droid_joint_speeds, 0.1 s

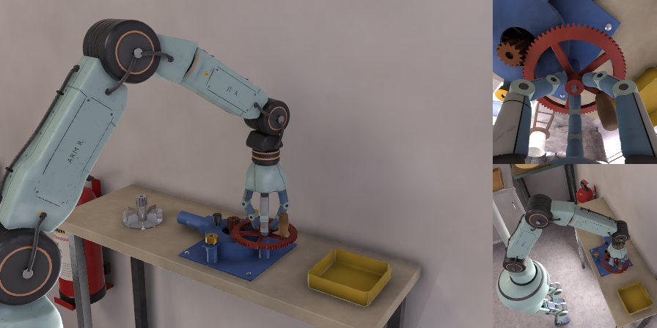R joints 18 23 94 2 57 71, 486 -155 86, 0 0 -100, 0 -100 0, 24, tips 0 -21 147, 17 10 147, -17 10 147. Torso joints 296. Base. Camera -453 -739 606, 78 53 -32, 56 -83 0

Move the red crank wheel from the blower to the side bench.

[0.00, 0.00, 0.00, 0.00, 0.00, 0.00, 0.95, 0.000, 0.004, -0.010, -0.028, -0.013, -0.012, 0.000, -0.003, -0.015, 0.000, 0.000, 0.000, 0.00]
